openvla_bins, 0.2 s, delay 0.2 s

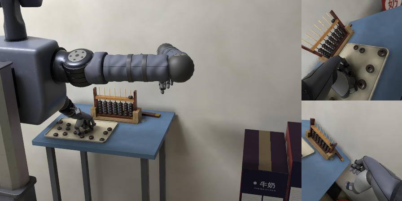R 51 -53 1731, 2 92 39, 1 -39 92, 33, tips 15 23 125, 21 71 125, 4 71 126, -12 72 122, -28 73 109. L -303 157 1839, 2 92 39, -70 29 -65, 9, tips 17 -30 105, 18 -64 106, 7 -44 71, -10 -40 63, -21 -40 57. Camera 1707, -2 -92 -39

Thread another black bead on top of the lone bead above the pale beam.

128 128 128 128 128 128 88 128 128 128 128 128 128 128 128 128 128 128 128 128 128 128 140 103 126 130 125 127 0 129 127 128 128 128 128 128 128 127 128 128 126 128 128 127
